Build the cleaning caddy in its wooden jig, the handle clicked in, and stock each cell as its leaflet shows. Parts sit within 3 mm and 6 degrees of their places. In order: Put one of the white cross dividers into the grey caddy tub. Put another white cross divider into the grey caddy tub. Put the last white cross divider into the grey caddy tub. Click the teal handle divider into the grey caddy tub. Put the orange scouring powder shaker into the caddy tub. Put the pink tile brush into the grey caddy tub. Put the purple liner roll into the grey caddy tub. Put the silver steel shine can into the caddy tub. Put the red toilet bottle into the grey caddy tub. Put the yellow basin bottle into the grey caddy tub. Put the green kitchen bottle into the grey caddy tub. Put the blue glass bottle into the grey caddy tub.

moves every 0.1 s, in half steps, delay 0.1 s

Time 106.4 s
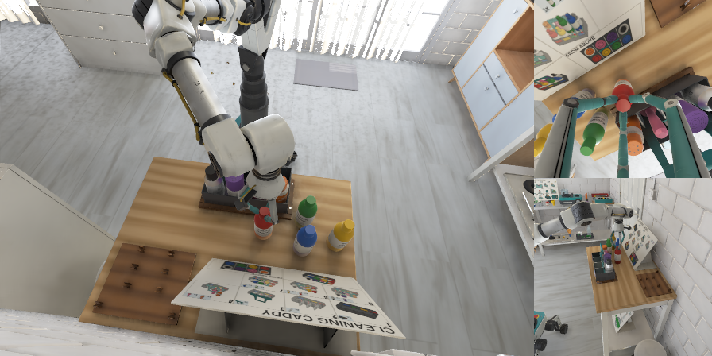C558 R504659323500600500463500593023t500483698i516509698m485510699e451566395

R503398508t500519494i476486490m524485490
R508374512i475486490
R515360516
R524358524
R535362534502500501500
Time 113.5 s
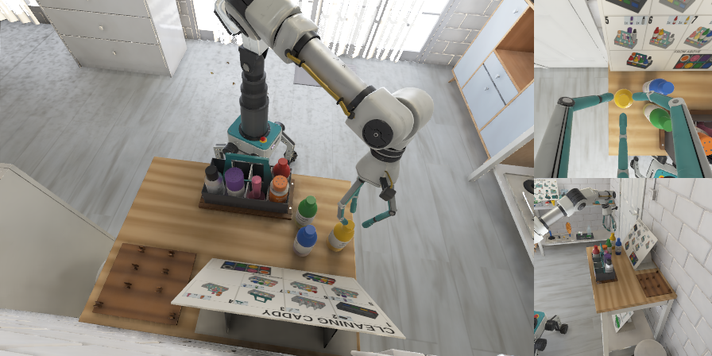C558 R561650314497597474421514560041t500473700i523514699m477514699e497563394

hold
R496516505497500501500
R494534504
R494550504
R497550503t500503499i498499500m501499500
R498540504t500509499i493496500m506496500
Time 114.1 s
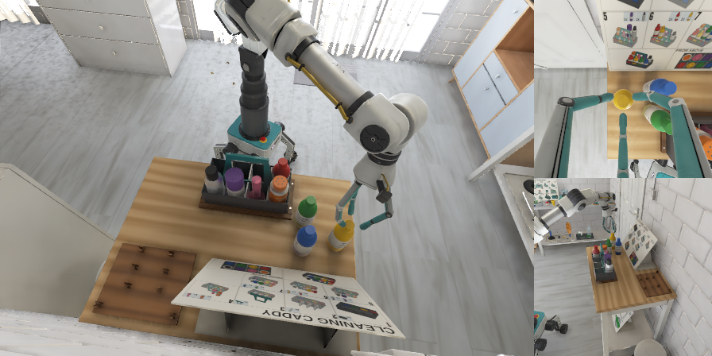C558 R560655314496596473421514560041t500473700i523513699m477514699e497565393

R498528504t500512500i490494500m509494500
Rt500505500i496498500m505497500
R498506504t500503499i494497498m505497498
Rt500511495i485491493m514492494
Rt500519492i476486489m523487490
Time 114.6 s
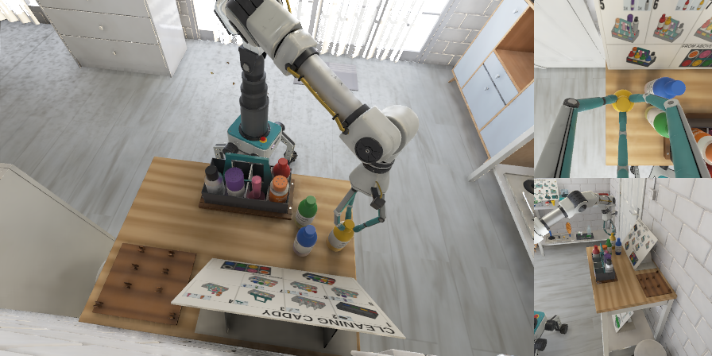C558 R560660314496596473421514560025t500481699i516509699m483509699e498566393

Rt500518493i477487490m522488491
hold
R498486505
R498466508
R501440522
R504414548500500500500
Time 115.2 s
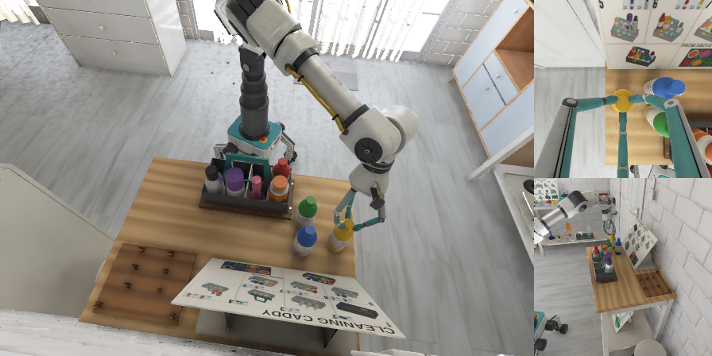C558 R560659314496596473421513560023t500483698i515509698m484509698e497565393

R505402579e474446523
R504404603502500501500e460444526
R497412617e447454520
R493420622t500516495i478485490e441460519
R485426625e438462520
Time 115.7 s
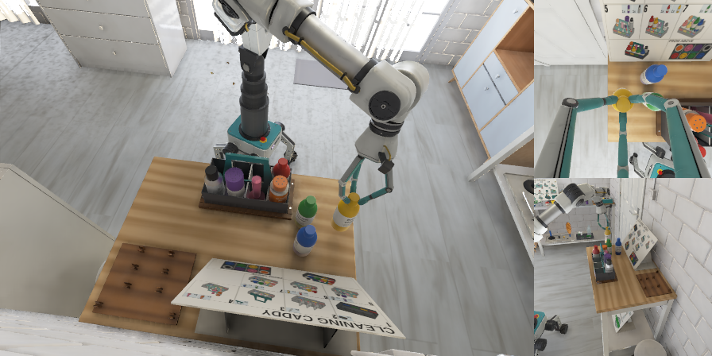C558 R561642331497596474421514560023t500483698i515509698m484509698e487552399

R476428625504500502500
R462430621
R449430617
R433430608
R417432599
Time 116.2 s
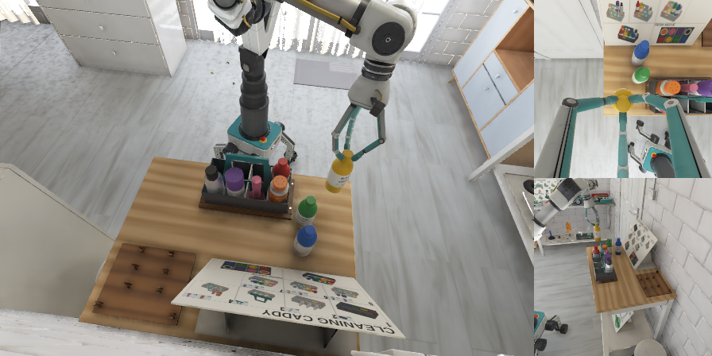C558 R553627357496597474421513560023t500483698i516509698m484509698e472543406

R404434584504500502500
R393436570
R382442551
R373448537504502502500
R367464522
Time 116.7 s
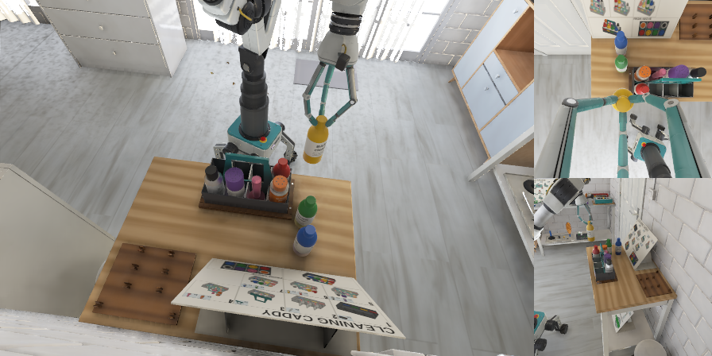C558 R535616369496597475421512560023t500483698i516509698m484509698e448543413

R363484510
R369514502503500503500
R379546495
R400576492503500503500
R429600492
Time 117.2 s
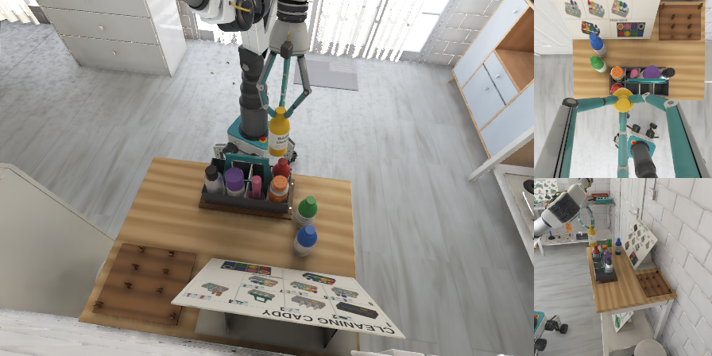C558 R509617370496597477421511560023t500483698i516509698m484509698e426555416

R456602495
R478590499501500503500
R490562502
R498534505502500501500
hold
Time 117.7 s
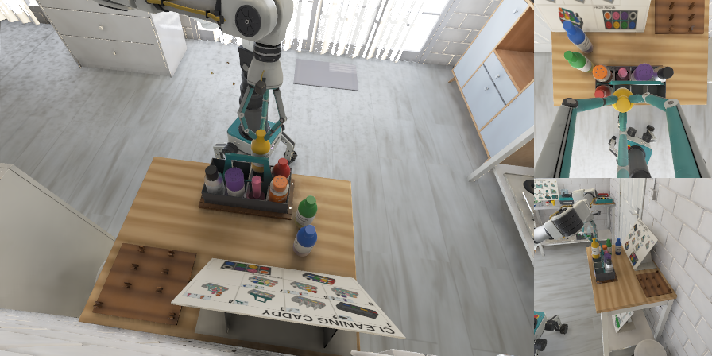C558 R501636369495597478421510560023t500483698i516509698m484509698e421563415

R500500504t500516495m521486491
hold
hold
R499504497498500499500
R500516491
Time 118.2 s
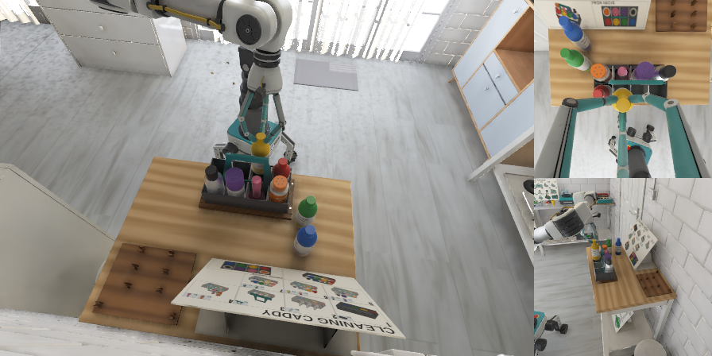C558 R501637369495598478421509561023t500483698i515509698m484509698e420563415

R500534491499500497500
R501550494
R501566498
R501576503
R499576502
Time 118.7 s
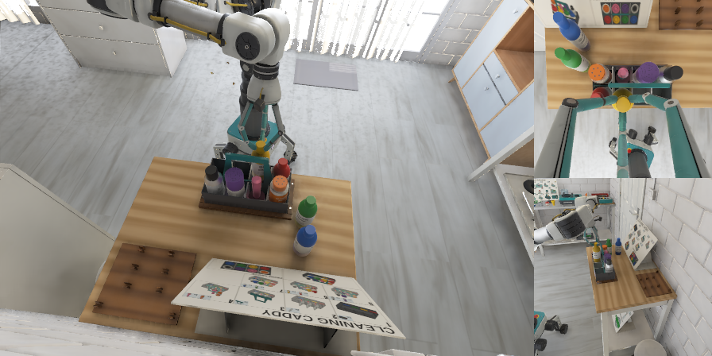C558 R501646367496598478421510560023t500483698i515509698m484508698e420567412

R499566502
R499546502i479485490m521488491
R500526504
R499510502
hold
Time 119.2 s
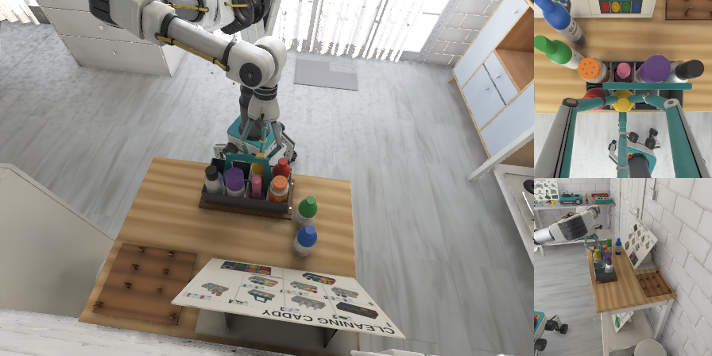C558 R501658367496598478421510560023t500483698i516508698m484509698e421569411

hold
hold
R500496504
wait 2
R500500504
R500502504
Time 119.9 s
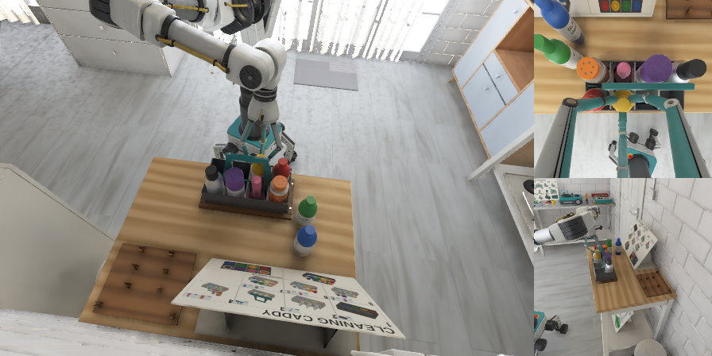C558 R501658367496597478421511560023t500483698i516508698m484509698e421569411

hold
R501502503t500508498i489492496m511493496
R501500503t500500499i500500501m500500501
Rt500499500i501501500m499501500
Rt500499500i501501500m499501500
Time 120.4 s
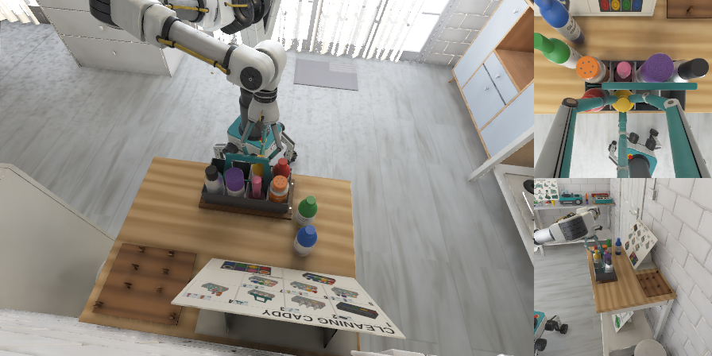C558 R501659367496597478421511560026t500481698i517509699m483509699e421569410

Rt500499500i501501499m498501499
R498500504t500499500
Rt500499500i501500500
Rt500498500i502501500m499501500
R501494503m499500501
R501478503t500498501m499501501
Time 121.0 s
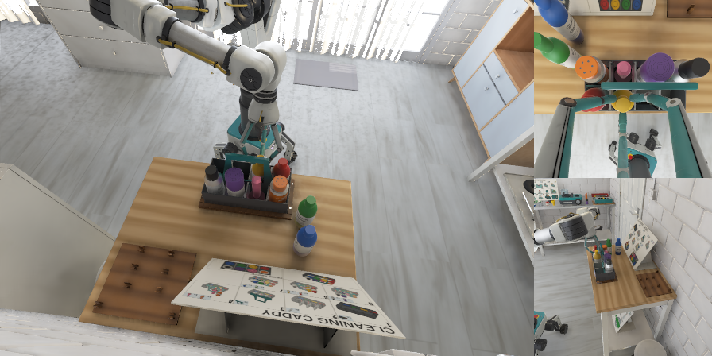C558 R501660367496597478421511560031t500478698i519511698m481511698e421569410

R501456503t500498501i501501501m499501501
R503424499t500498501i501501501m499501501
R510400493497500501500t500496501i503502501m497502501
R526392477
R544404461497500501500t500498500m498501500
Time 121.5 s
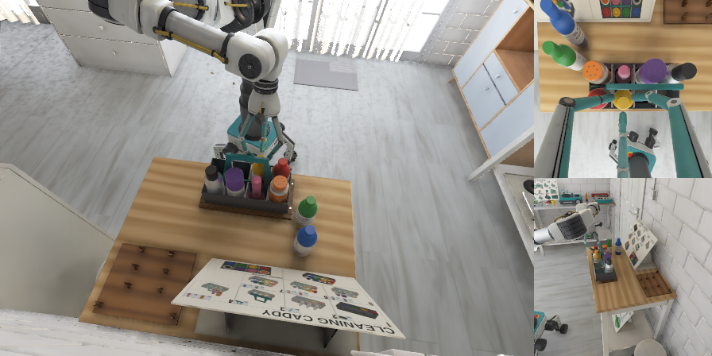C558 R502648366496597477421511560039t500474700i522512700m478513700e422566411

R567434440498500499500i501501500
R581466425496500498500
R589492415
R594506411496500500500
R594514411
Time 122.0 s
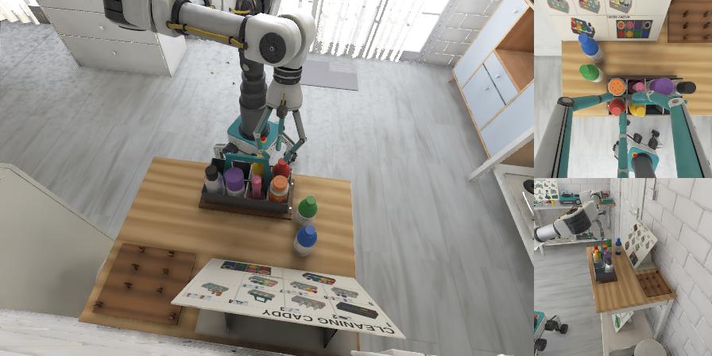C558 R518639350496597476421511560042t500473699i524514700m477513700e438567401

R593518413494500499500
R588530419
R577538428
R555546448
R531546470
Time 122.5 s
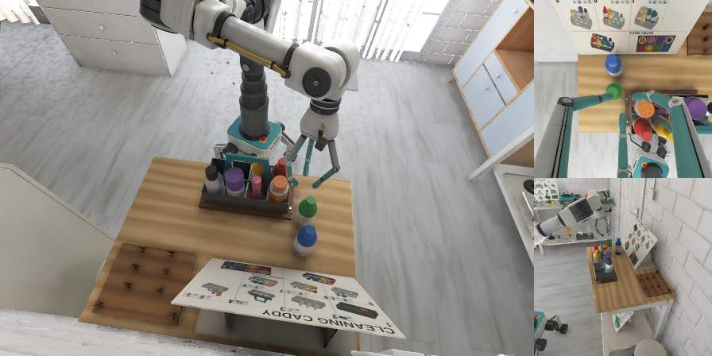C558 R534644335495597475421512560042t500473699i524514700m477513700e459563395

R512534488
hold
hold
hold
R500496504498500499500
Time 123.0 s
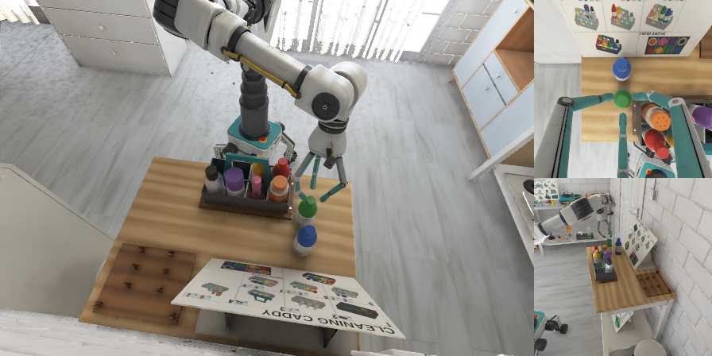C558 R536650332496596474421513560042t500473699i524514700m477513700e461564393

hold
hold
hold
R499516502
R499534502
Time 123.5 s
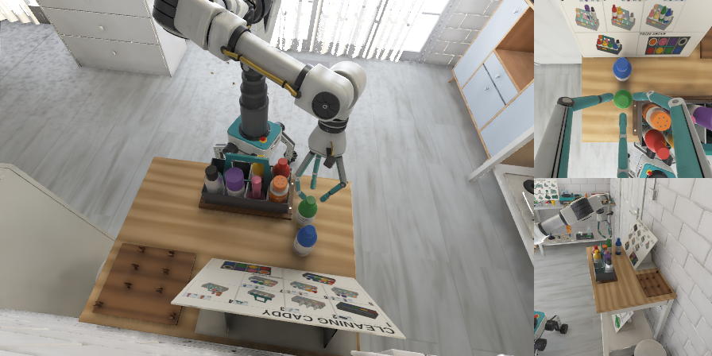C558 R537650332496596473421514560042t500473699i524514700m477513700e461564394

R498550504
R498550504t500503500i497498500m503498500
R498540504t500508500i492496500m507496500
R498528504t500512500i490494500m510494500
Rt500505499i494496498m507496498
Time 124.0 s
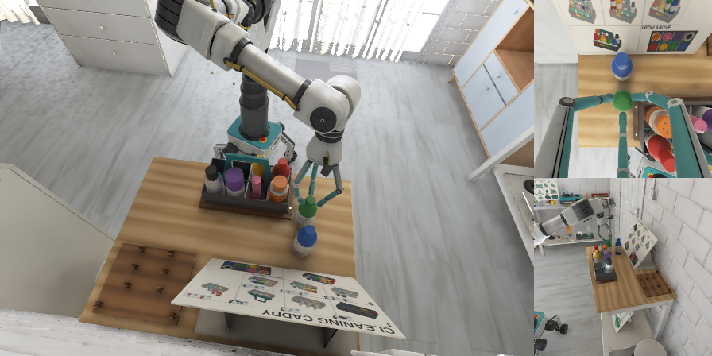C558 R536659332496596473421513560029t500479699i518511700m482511700e462567392

Rt500510496i486492494m514492494
Rt500517494i478488491m521487491
Rt500519493i476487490m523487491
Ri475487490m523486491
hold
R498488504
R498468504
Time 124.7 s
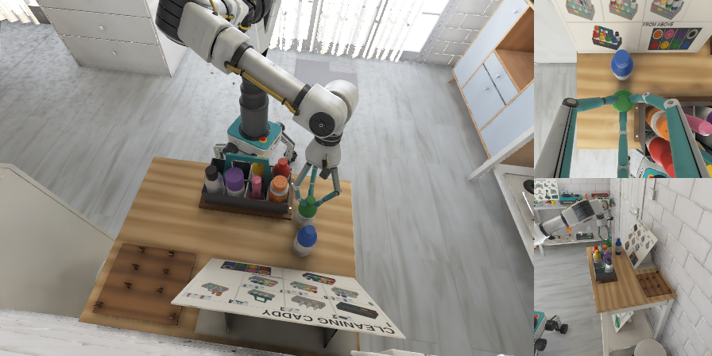C558 R537660332496596473421513560023t500482698i516509699m485509698e462567392

R499436506
R499398513t500516495i479487491m522487491
R496374527500500500500t500517494i477485490m526486489
R495364540
R490366555502500501500
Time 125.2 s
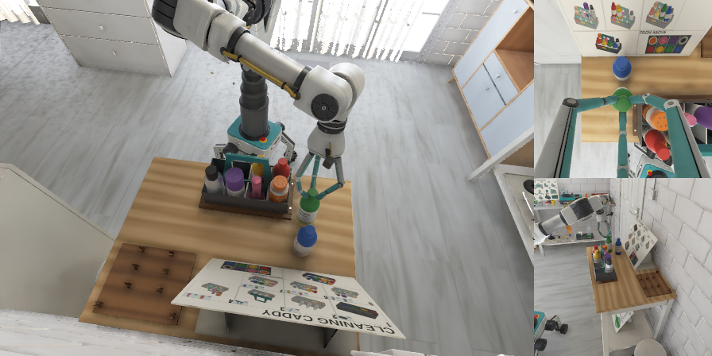C558 R536645334496596473421514560023t500483698i515510699m484509699e459561395

R487374571i477485490
R479382585502500501500
R470394594e454478528
R458408602504500502500e444488527
R445420605
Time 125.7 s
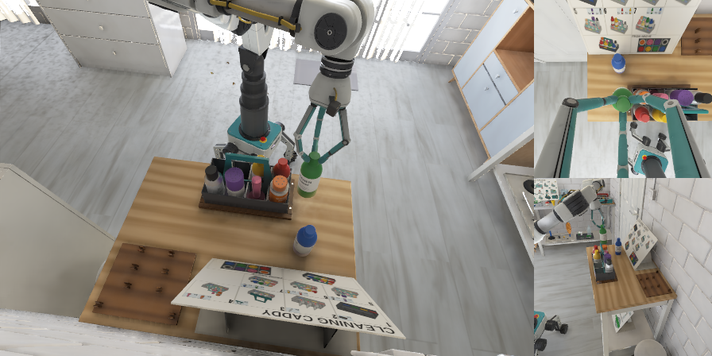C558 R533622348497597474421513560023t500483698i515510699m484509699e451554402

R430434604
R413446599
R397462585504500502500
R383476568e394538539
R375494548e392528558
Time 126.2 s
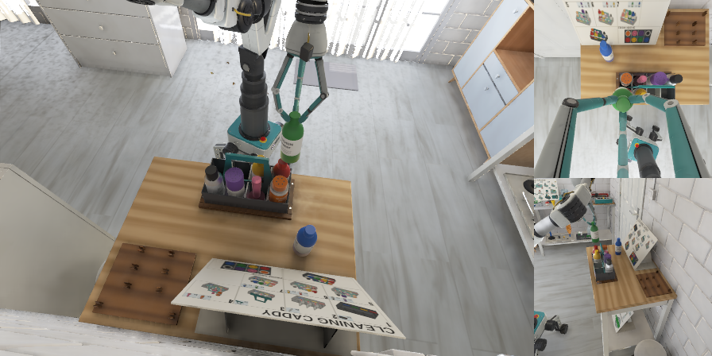C558 R517611367497597475421513560023t500483698i515510699m484509699e433558409

R369512532e390522573
R373536519504502502500e394536568
R382562508e405550558
R404586498e423556544
R429604496504500502500t500517495i477484490m526487489e443550533
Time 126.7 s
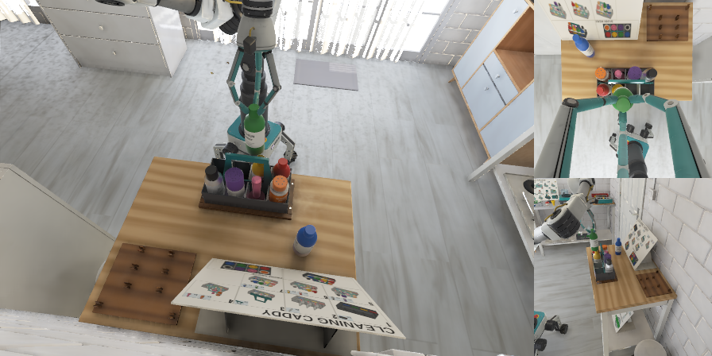C558 R492617372496597477421512561023t500483698i515510699m484509699e412565422

R457604498
R478590501
R490562502
R497532503
hold
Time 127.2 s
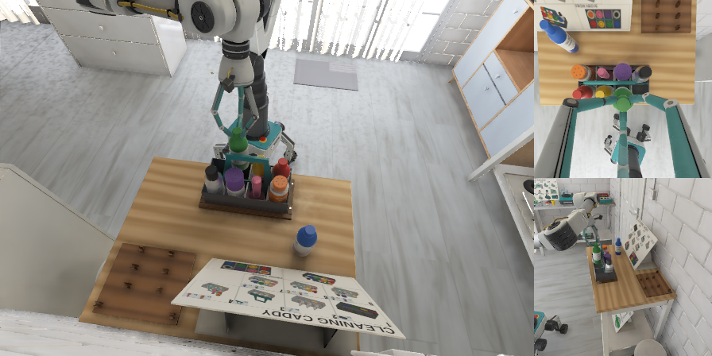C558 R485636371496598479421510561023t500482698i515509699m485509699e407570425

R500500504
hold
hold
hold
R499502497502500501500
R499514493
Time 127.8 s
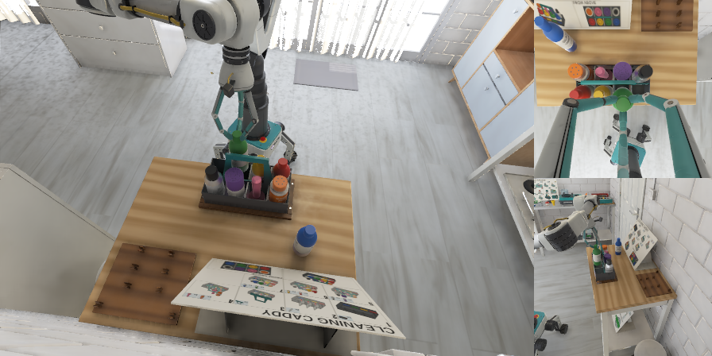C558 R485637371496598478421510561023t500482698i515509699m485509699e407570425

R500532491
R500550496
R500566500
R499576502
R501574503
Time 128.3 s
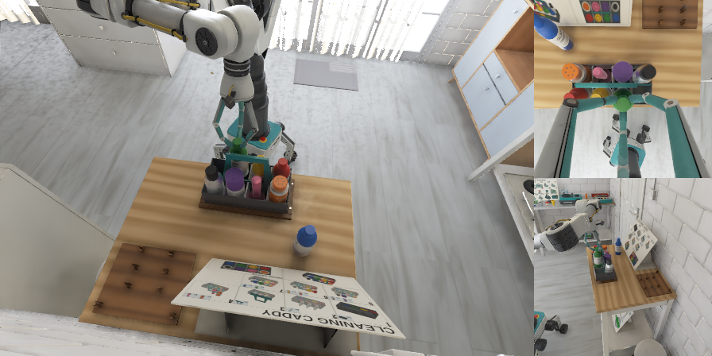C558 R484646369495598479421509561023t500482698i515509699m485509699e407572423

R499566502
R499546502i476486489m525486489
R499528502
hold
hold
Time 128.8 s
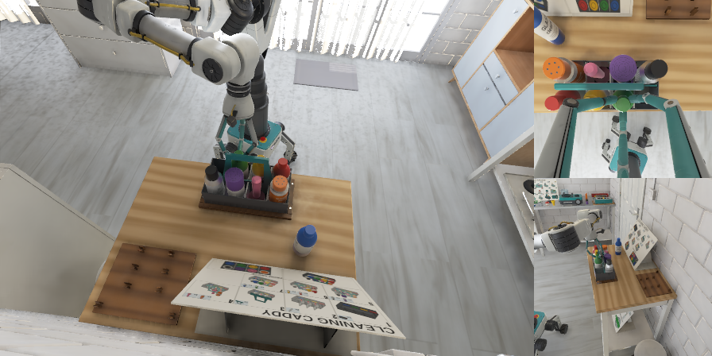C558 R485658369495598479421509561023t500482698i515509699m485509699e408573422

hold
hold
R499498506
R501500507
R501502507
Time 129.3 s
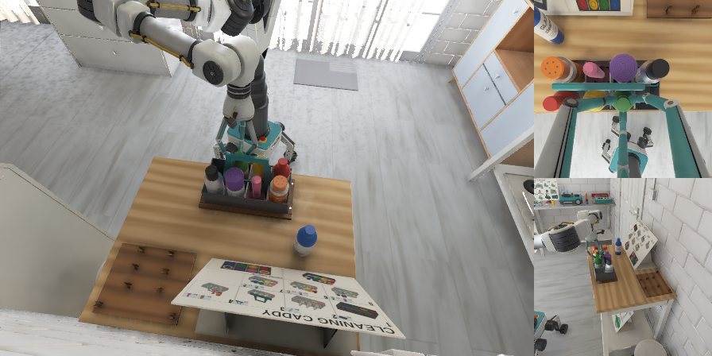C558 R485658369495598479421509561023t500482698i515509699m485509699e408573422

R500502504t500513496i482489493m519489492
R499502502t500504499i494496498m507496498
Rt500499500i501500500m499500500
Rt500499500i501501500m499501500
R500500504t500499500i501501500m498501500
Rt500498500i501501500m498501500
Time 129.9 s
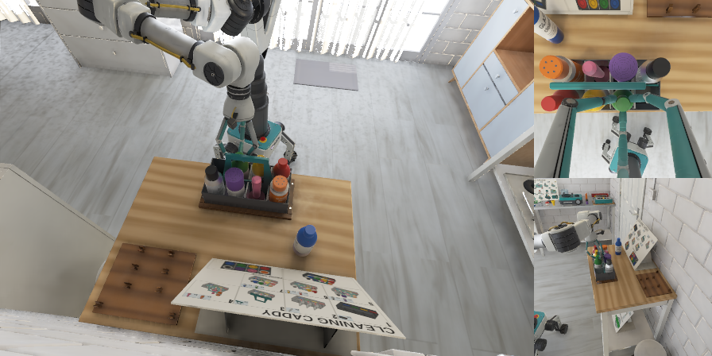C558 R485659369495598479421509561027t500480699i517510699m483510699e408573421

Rt500497500i502501500m498501500
hold
Ri502501500m498501500
R499486502t500499500m498501500
R499466502i502501500e495504502
R503434499t500496500i503502500m497502500
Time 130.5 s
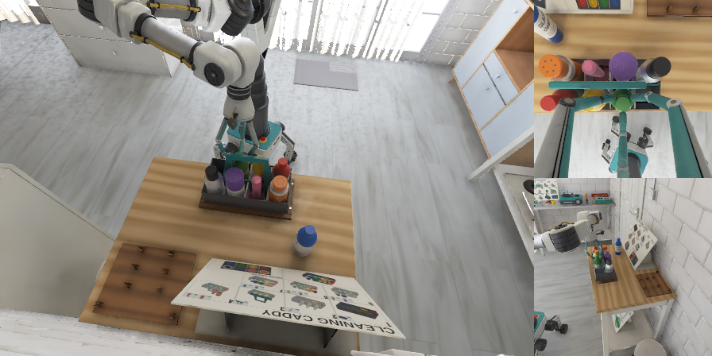C558 R485659370495598479421509561034t500477699i520512699m479512699e408573422

R507402494501502498500
R521386479503506499500t500497500
R537386458505514498500
R557406434508520497500t500500501
R575436413509524495500
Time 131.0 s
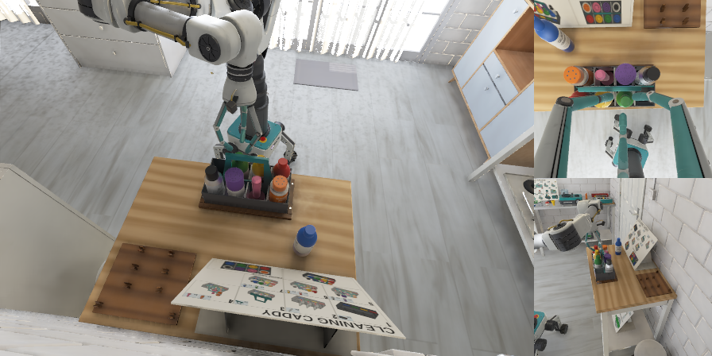C558 R488640365495598481424509564042t500472699i523514699m477514699e413573416

R580466407509524495500
R576490411508522497500
R568502419506520496500e589568415
R558506430504518495500e577548436
R551506437504516495500e567506460
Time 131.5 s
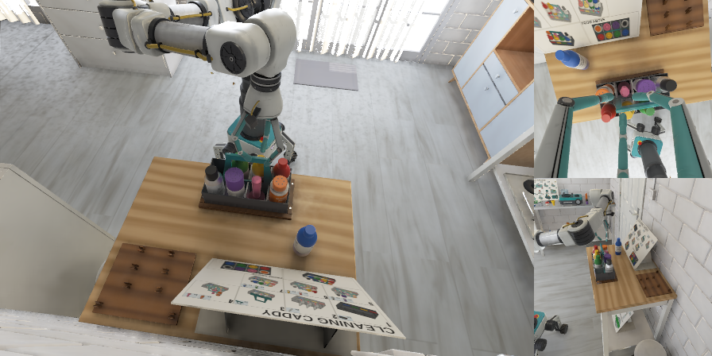C558 R503635348495599488435506575041t500473700i523514699m477514699e431582398

R546506444503514497500e561460482
R544504447502512496500e564436490
R552506440502514496500e583424492
R565510426504518495500e610420491
R574514411504522495500e640436483
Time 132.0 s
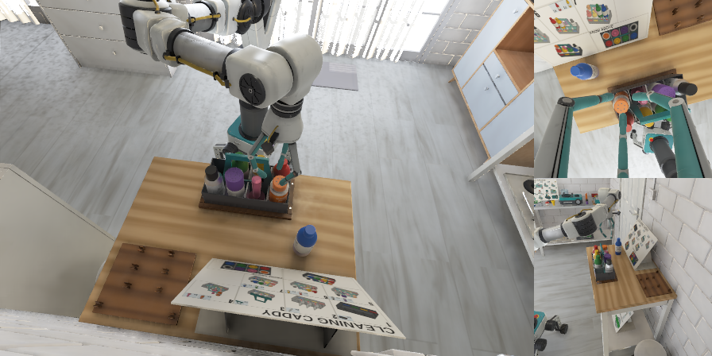C558 R513637336496600493443504582041t500473700i523514699m477514699e446569395

R585518400507524494500e662472473
R587526397505524494500e672508466
R583534401505524494500
R570542415505522494500
R548546443502516495500e610566476
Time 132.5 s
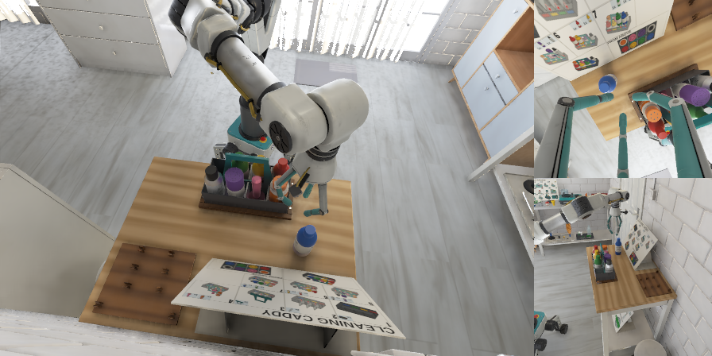C558 R529642316498600499457500590041t500473700i523514699m477514699e480569390

R527544470500510496500
R509528491
R502512501
hold
hold
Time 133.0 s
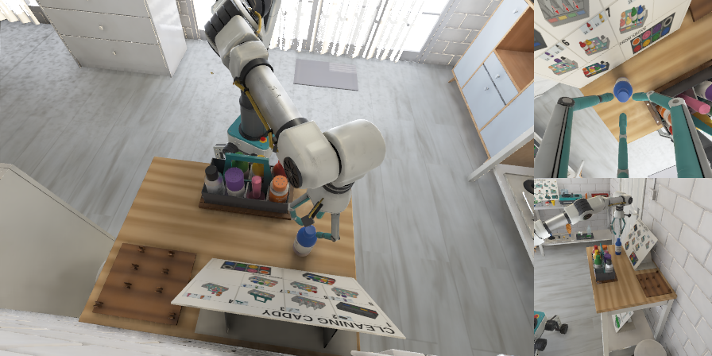C558 R534649310500600500463500593041t500473700i523514699m477514699e487574388

hold
hold
R497514507
R494532508
R494548508501502498500
R495550506t500503499i498499500m502499500
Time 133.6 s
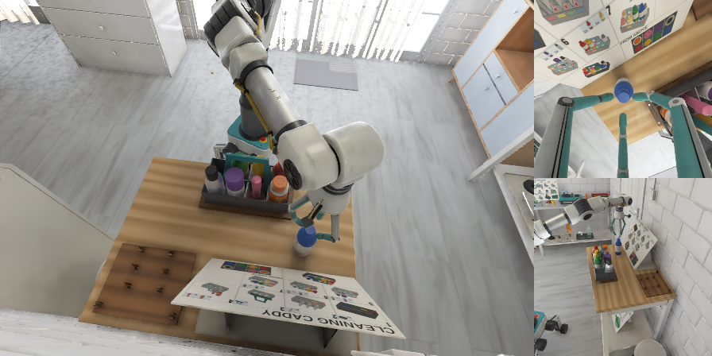C558 R534652310500600500463500593041t500473700i523514699m477514699e485574388

R498540505t500509499i494496500m507496500
R499528506500500500500t500512500i490494500m510494500
R499514506t500501500i498499500m502499500
Rt500505498i491495497m508495497
Rt500514495i482490493m517490493
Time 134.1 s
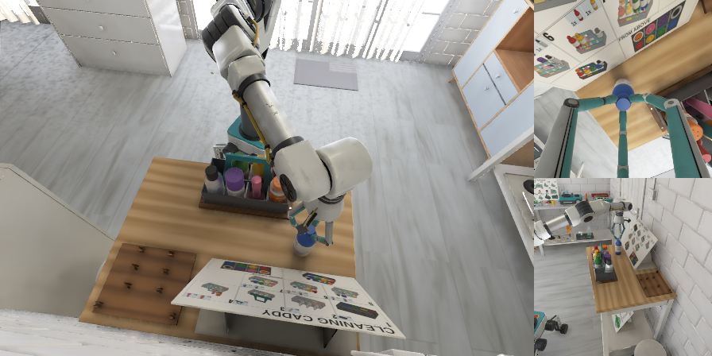C558 R534659310500600500463500593027t500480699i517510699m483510699e485577387

Rt500517494i481489492m520489492
hold
Ri481489492m519488492
R498486505i480488492
R498464505m520487492
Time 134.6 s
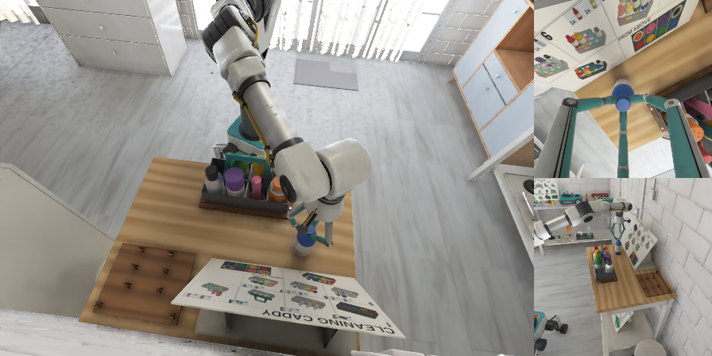C558 R534660310500600500463500593023t500482698i516509698m485509698e485577387

R497432507t500516495i479487491m521487491
R493396510t500517494i478486490m522486490
R487372518
R478362525
R465362537
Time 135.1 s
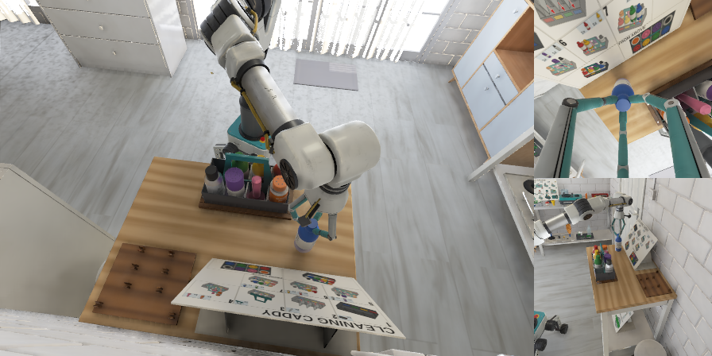C558 R533644311501600500463500593023t500483698i515509698m485509698e484569389

R454368547
R443376557
R432386566
R422398574
R417412581502500501500
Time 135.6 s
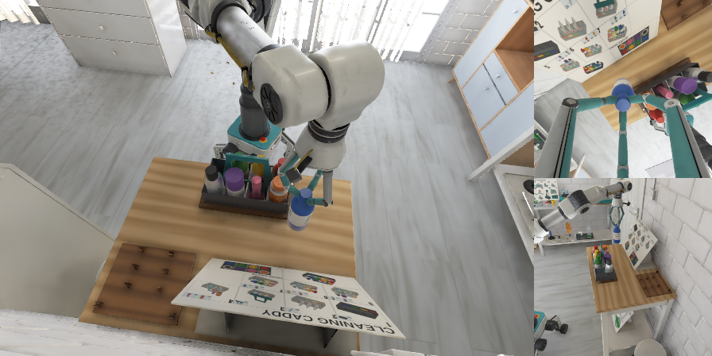C558 R523620320501600500463500593023t500482698i515509698m485509698e470556397

R409424588e392478534
R406436591e387490536
R402446594e383500539
R400454597i479485491e385504544
R400462599e387508550
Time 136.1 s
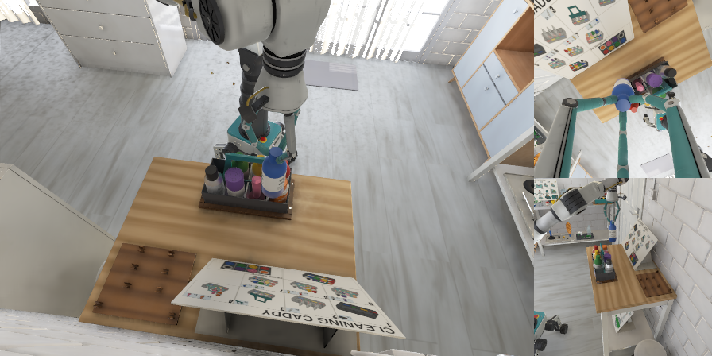C558 R503606339501600500463500593023t500482698i515509698m485509698e445552406

R400464599503500503500e398494563
R399466601e404492570
R399466601e409496575
R400472599e409510573
R405484593e413520570
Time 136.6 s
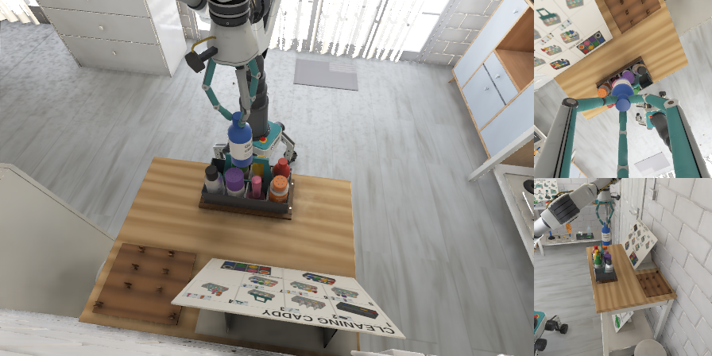C558 R485600356500600500463500593023t500482698i515509698m485509698e423551421

R414514582e419532562
R431552570e425544549
R447590553e433556535
R465616537e443558523
R478628523e456556510
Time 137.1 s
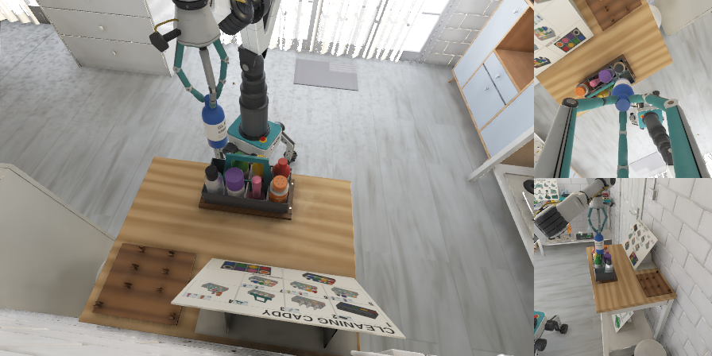C558 R470608370500600501463499593023t500482698i515509698m485509698e408560432

R489632515503500499500e465552504
R493618510
R497596507
R499564506
R500534504
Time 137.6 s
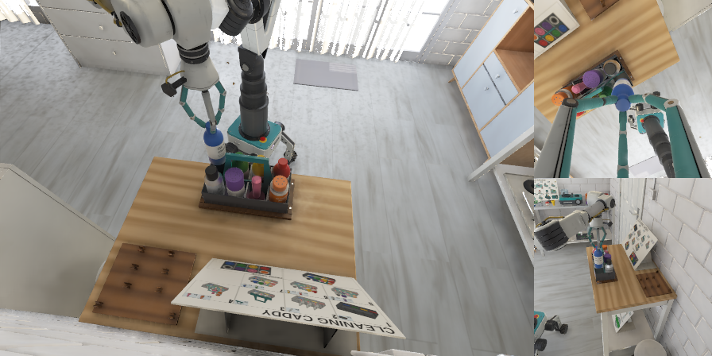C558 R467633372500600502463498593023t500482698i515509698m485509698e403567433

hold
hold
hold
hold
R502506501499500502500
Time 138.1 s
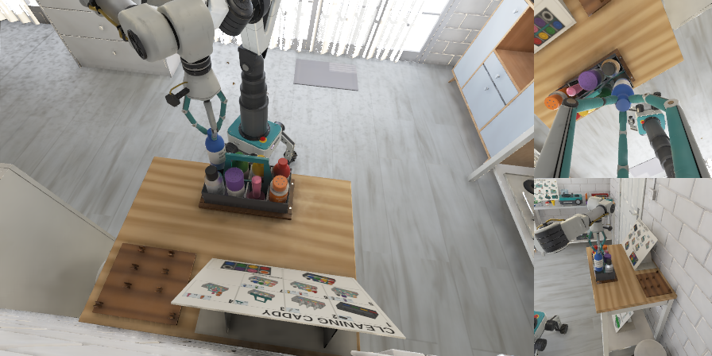C558 R467636372500600502463498593023t500482698i515509698m485509698e402568433

R503518497
R503536497
R503550499m521485491
R501566503
R500576504
